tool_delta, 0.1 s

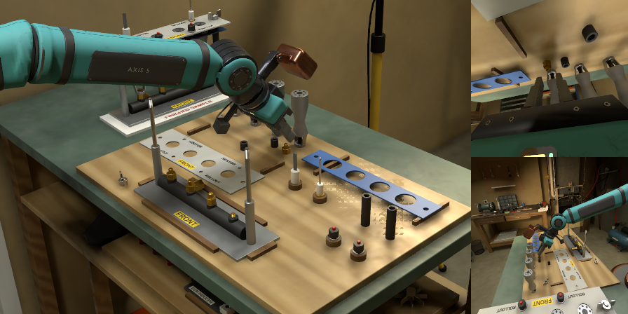R 65 693 1349, 45 81 38, -64 -1 77, 26. Camera 1608, -2 48 87, 100 5 0

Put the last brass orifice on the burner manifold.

R511500513501500499500
